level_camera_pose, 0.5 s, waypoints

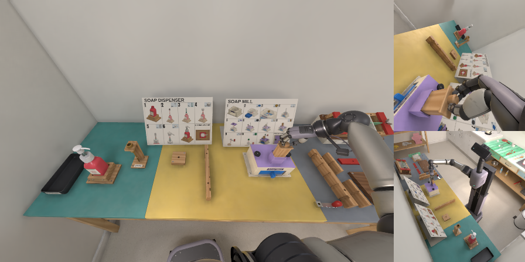R 391 446 356, 3 98 20, -96 -3 28, 14, tips 12 25 104, 20 52 106, 5 51 105, -9 36 47. Base. Head -12 46. Camera 683, 0 72 70, 100 0 0
R598611339503598520404497528014t500500500i500500500m500500500r500500500 B500500500 E500500

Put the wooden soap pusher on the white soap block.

R597615339503598520404497528000t501513496i499492498m500494498r500499500
